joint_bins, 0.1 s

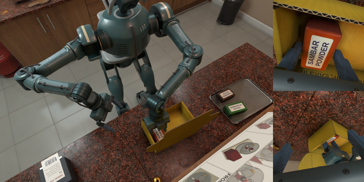R joints 96 72 -84 118 100 -69 -5, 444 -230 161, 30 40 -87, -79 62 1, 110. L joints 91 0 -98 67 79 -77 70, 550 -61 40, 27 -1 -96, 0 100 -1, 62. Torso joints 262. Base. Camera 778 -242 849, -52 19 -84, 41 91 -5

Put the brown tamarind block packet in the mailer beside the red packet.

128 128 128 128 128 128 128 255 133 130 133 130 131 122 127 144 128 128 128 128
